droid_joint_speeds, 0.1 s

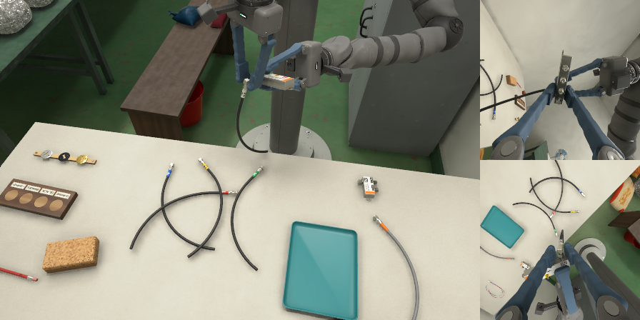R joints 93 9 -70 57 128 -139 -41, 663 -76 297, 8 -7 -99, -65 -76 0, 18. L joints 47 31 -67 105 -48 -29 4, 636 -43 284, 73 -64 25, -39 -9 92, 16. Camera 1228 13 753, -61 -13 -78, -16 99 -4

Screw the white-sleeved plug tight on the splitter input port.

[0.00, 0.00, 0.00, 0.00, 0.00, 0.00, 0.00, 0.85, -0.56, -0.35, 0.69, -0.05, 0.27, 0.50, 1.08, 1.00]
